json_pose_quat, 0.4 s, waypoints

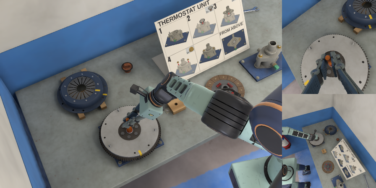R 359 470 116, 12 59 -80, 98 -20 0, 12. Base. Camera -317 478 1254, 57 -6 -82, -19 -98 -6
{"arm": {"position": [0.359, 0.470, 0.116], "rotation": [0.201, -0.735, -0.600, -0.244], "gripper": 0.012}, "base": [0.000, 0.000, 0.000]}

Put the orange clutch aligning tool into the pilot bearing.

{"arm": {"rotation": [0.199, -0.737, -0.598, -0.244], "gripper": 0.034}}
